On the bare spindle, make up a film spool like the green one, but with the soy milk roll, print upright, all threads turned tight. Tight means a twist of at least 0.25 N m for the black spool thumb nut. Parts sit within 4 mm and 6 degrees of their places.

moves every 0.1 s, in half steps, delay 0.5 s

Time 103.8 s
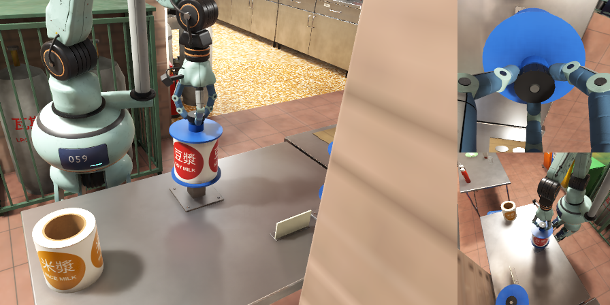C531 R486604469500600500486500599037t500474646i524513646m477513646e416501503

R500498500499612501500
R500498500499612501500
R500498500499610501500
R500500500499610501500
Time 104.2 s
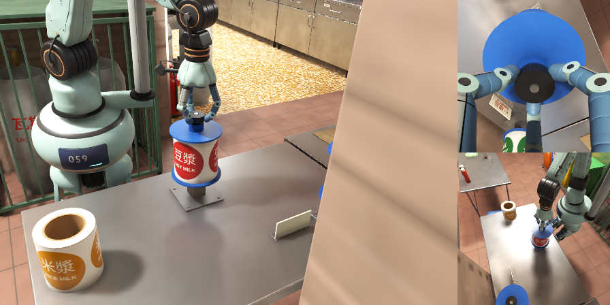C531 R486604469500600500565500576037t500474646i524513646m477513646e416501503

R500498500499612501500
R500498500499610501500
R500498500499610501500i479490490m521488490
R500498500499612501500
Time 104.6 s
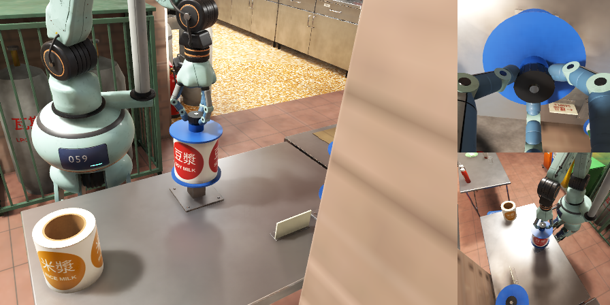C531 R486604469500600500600500503037t500474646i524513646m477513646e416501503

R500498500497610500500
R499498499497612500500
R499498499500610500500
R500498500500612500500
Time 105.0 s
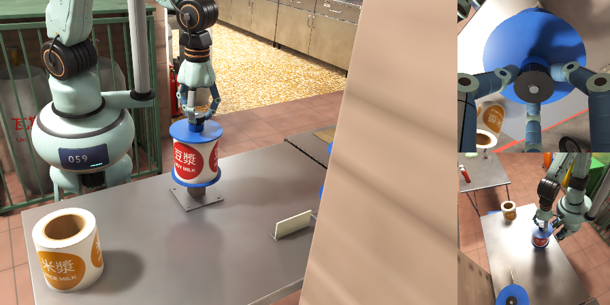C531 R486604469500600500569501428037t500474646i523513646m477513646e416501503

R500498500499610501500
R500498500499612501500
R500498500499612501500
R500498500499610501500t500511496i485493494m516491494
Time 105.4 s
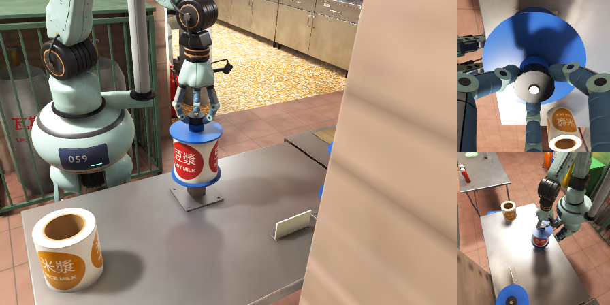C531 R486604469500600500494500400037t500474646i523513646m477513646e416501503

R500498500499612501500t500503499i495498499m505497499
R500500500499600501500t500499500i501500500m499501500
R500500500500562500500t500497500i503501500m497501500
Rt500496500i503502500m497502500
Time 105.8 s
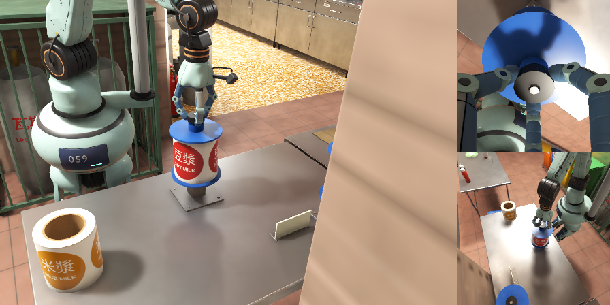C531 R486604469500600500421500439037t500474646i523513646m476513646e416501503

hold
Ri501501500
R500500500500490500500t500498500i501501500m499501499
R500500500500452500500i501501500
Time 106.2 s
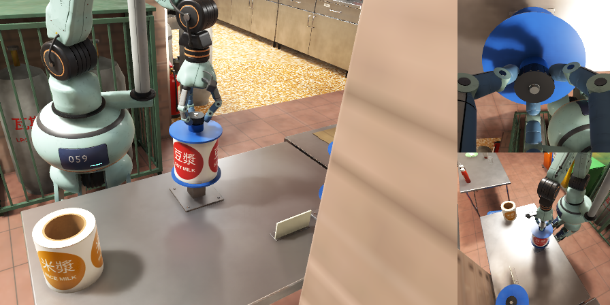C531 R486604469500600500401500514039t500473646i524514646m475514647e416501503

R500500500500414500500
R500500500501398499500t500499500i501501500
R500500500501394499500
R499500499501394499500
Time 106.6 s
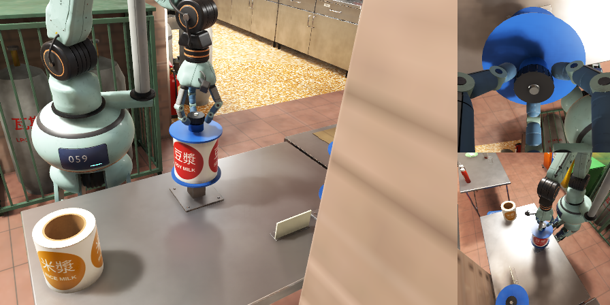C531 R486604469500600501403500523046t500469646i527515646m473515647e416501503

R500500500501394499500
R500500500501396499500
R500500500500396500500
R500500500500394500500
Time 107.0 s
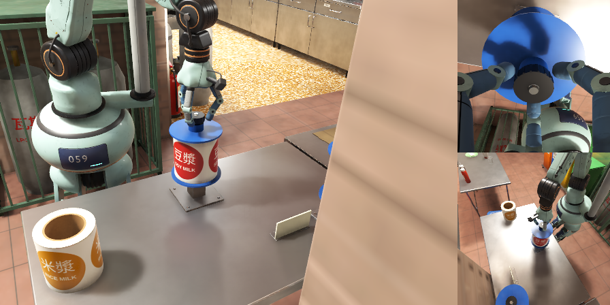C531 R486604469500600500405500470048t500468646i528516646m472516646e416501503

R500500500501396499500
R500500500501394499500
R500500500501394499500
R500500500501396499500
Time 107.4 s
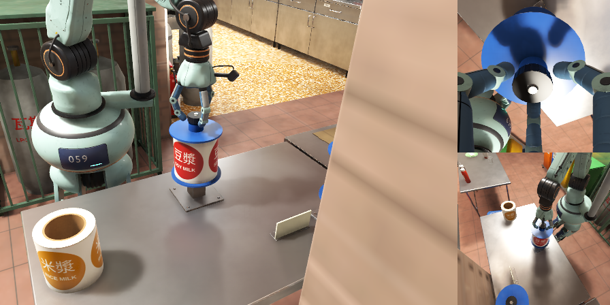C531 R486604469500600500447500415049t500467646i528517646m472516646e416501503

R500500500501396499500
R500500500500396500500
R500500500500394500500
R500500500503394500500
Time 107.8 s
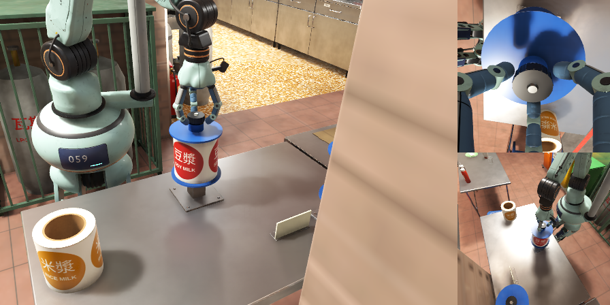C531 R486604469500600500533500406049t500467646i528517646m472516646e416501503

R500500500503396500500
R500500500501394499500
R500500500501396499500t500504500i496498500m503498500
R500500500500396500500
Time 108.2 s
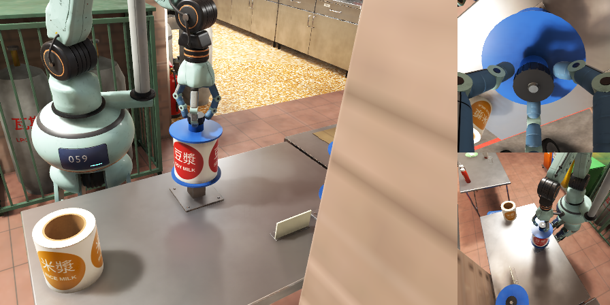C531 R486604469500600500590500457049t500467646i528517646m472516646e416501503

R500500500500406500500t500504500i496497500m503498500
R500500500500442500500t500504500i496497500m503498500
Rt500504500i496497500m503498500
Rt500499500i501500500m504498500
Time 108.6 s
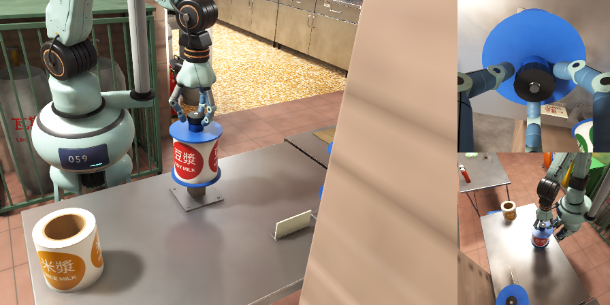C531 R486604469500600501594500535049t500467646i528517646m472516646e416501503

Rt500505498i492495497m507496498
R500500500500510500500t500515494i480488490m519490491
R500500500500550500500t500524489i471483482m527485484
R500500500500590500500t500521491i473485485m524486486
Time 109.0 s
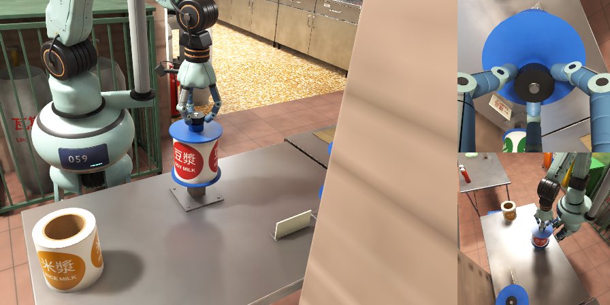C531 R486604469500600500555500584041t500472646i525515647m475514646e417501503

R500500500499606501500t500517493i477487488m520488489
R500500500499608501500t500518492i476486487m521487488
R500500500499610501500t500520491i473485485m524485486
R500500500499610501500t500523489i470483482m527484483
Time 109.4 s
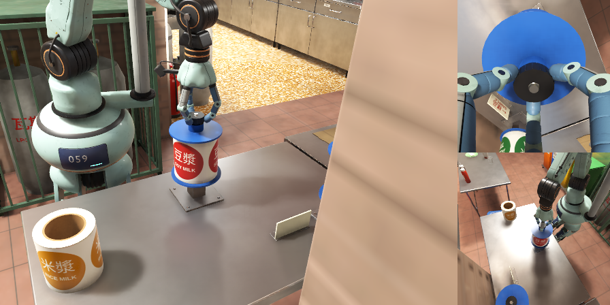C531 R486604469500600500554500584039t500472646i524514647m477513646e417501503

R500500500497608500500t500524489i469483481m528483483
R500500500497608500500
R500500500499610501500
R501500499499610501500
